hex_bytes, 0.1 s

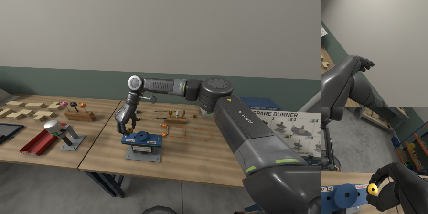R -146 413 333, 1 100 -1, -62 0 -78, 21, tips 15 28 124, 24 64 125, 7 64 125, -10 43 56, -22 42 51. L -264 -18 187, 50 8 86, 84 19 -50, 96, tips 15 12 123, 21 -106 124, 4 -106 125, -13 -107 122, -28 -104 102. Base. Head -15 38. Camera 1428, 0 63 78, 100 -1 0

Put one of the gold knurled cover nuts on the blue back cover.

7B083585B80A8087DCF0A8008008008008008008008008008008008008008008007FE7FC7FD800800800000800800800800800800800800800800800800800800800800800800800800
